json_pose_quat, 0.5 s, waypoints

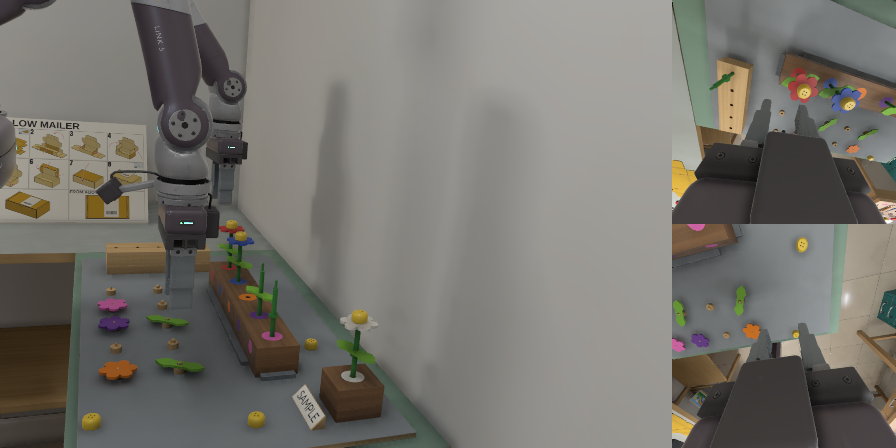R 372 -240 183, 0 0 -100, 0 -100 0, 40. L 515 238 208, 0 -1 -100, 11 -99 1, 36. Base. Camera 268 -1025 491, 36 90 -25, 93 -35 10
{"right": {"position": [0.372, -0.240, 0.183], "rotation": [0.001, 1.000, 0.000, -0.002], "gripper": 0.040}, "left": {"position": [0.515, 0.238, 0.208], "rotation": [0.004, 0.998, 0.055, -0.001], "gripper": 0.036}, "base": [0.000, 0.000, 0.000]}

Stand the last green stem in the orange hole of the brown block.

{"left": {"position": [0.493, 0.357, 0.194], "rotation": [0.000, 0.983, 0.185, -0.001]}}
